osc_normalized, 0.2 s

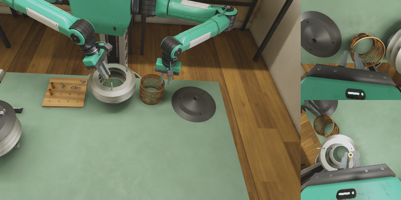R 554 127 241, 6 37 -93, 99 -17 -1, 14. L 448 388 137, 0 0 -100, -9 -100 0, 22. Camera 1215 336 945, -62 -1 -79, -11 99 8

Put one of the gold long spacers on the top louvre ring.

[0.000, 0.022, 0.000, 0.000, 0.000, 0.000, 1.00, 0.001, -0.002, 0.000, 0.000, 0.000, 0.000, 0.61]
